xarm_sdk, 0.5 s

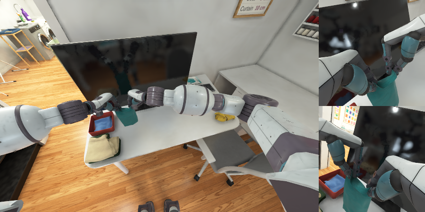R 574 129 568, 11 36 -93, 84 46 28, 0, tips 19 50 154, 31 66 156, 6 58 152. L 564 216 572, 24 -30 -92, -94 14 -30, 0, tips 19 -48 154, 30 -61 154, 6 -64 155. Base. Head -5 48. Camera 104 -7 1073, 67 -6 -74, -9 -100 0
right.set_servo_cartesian([574.4, 129.3, 568.0, 163.4, -14.6, 123.1])
right.set_gripper_position(0)
right.move_thumb(19.3, 50.4, 153.5)
right.move_index(31.0, 65.6, 155.9)
right.move_middle(6.5, 58.1, 152.3)
left.set_servo_cartesian([563.8, 215.9, 571.7, -162.2, -14.4, -103.1])
left.set_gripper_position(0)
left.move_thumb(18.7, -48.3, 154.1)
left.move_index(29.8, -61.2, 154.5)
left.move_middle(5.9, -63.7, 155.2)
base.move(0.0, 0.0, 0.0)
head.move(-5.0, 47.9)

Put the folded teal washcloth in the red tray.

right.set_servo_cartesian([589.5, 210.4, 579.8, 164.3, -14.9, 122.8])
right.move_thumb(26.3, 87.7, 136.1)
right.move_index(28.4, 36.8, 142.8)
right.move_middle(6.6, 50.4, 148.2)
left.set_servo_cartesian([578.7, 297.6, 584.0, -163.5, -15.0, -102.4])
left.set_gripper_position(4)
left.move_thumb(26.1, -87.3, 136.6)
left.move_index(28.3, -37.8, 143.3)
left.move_middle(6.8, -50.7, 148.2)
base.move(-0.1, 0.0, 0.0)
